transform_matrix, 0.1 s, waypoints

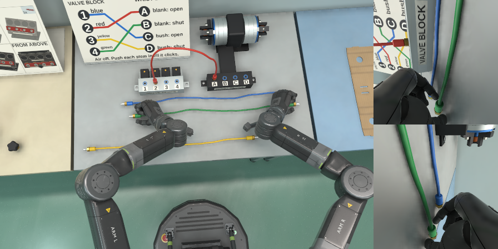R 612 -360 861, 0 -77 -64, 100 0 0, 16, tips 14 25 124, 15 69 125, 7 43 74, -10 40 66, -21 39 59. L 610 217 861, 0 77 -64, -100 0 0, 16, tips 14 -25 124, 15 -68 125, 7 -43 74, -10 -40 66, -22 -39 59. Base. Camera 322 61 1949, 22 -2 -98, -7 -100 0
right matrix: 0.003 1.000 0.001 0.612 0.641 -0.001 -0.768 -0.360 -0.768 0.003 -0.641 0.861; gripper: 0.016; thumb: 0.014 0.025 0.124; index: 0.015 0.069 0.125; middle: 0.007 0.043 0.074; ring: -0.010 0.040 0.066; little: -0.021 0.039 0.059
left matrix: 0.004 -1.000 0.001 0.610 -0.641 -0.002 0.768 0.217 -0.768 -0.004 -0.641 0.861; gripper: 0.016; thumb: 0.014 -0.025 0.124; index: 0.015 -0.068 0.125; middle: 0.007 -0.043 0.074; ring: -0.010 -0.040 0.066; little: -0.022 -0.039 0.059
base: 0.000 0.000 0.000

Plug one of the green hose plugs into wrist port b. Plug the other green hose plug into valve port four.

right matrix: -0.001 1.000 -0.001 0.612 0.642 0.000 -0.767 -0.361 -0.767 -0.001 -0.642 0.859; gripper: 0.004; thumb: 0.016 0.035 0.122; index: 0.016 0.058 0.123; middle: 0.007 0.043 0.072; ring: -0.010 0.040 0.064; little: -0.020 0.039 0.058
left matrix: 0.002 -1.000 0.000 0.609 -0.642 -0.001 0.766 0.217 -0.766 -0.001 -0.642 0.860; thumb: 0.015 -0.025 0.124; index: 0.015 -0.069 0.125; ring: -0.010 -0.040 0.065; little: -0.021 -0.039 0.059
base: 0.000 0.000 -0.001
